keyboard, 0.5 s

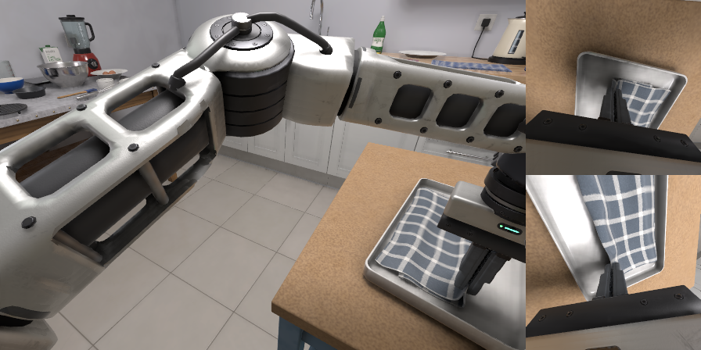R 403 290 365, -23 94 25, -71 -34 62, 2. L 265 290 213, 0 100 0, -75 0 66, 2. Base. Head 28 31. Camera 326, 0 52 85, 100 0 0

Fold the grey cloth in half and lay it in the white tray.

R> d13 f12 s11 k1 j1 z2 L> d13 f12 s11 x2
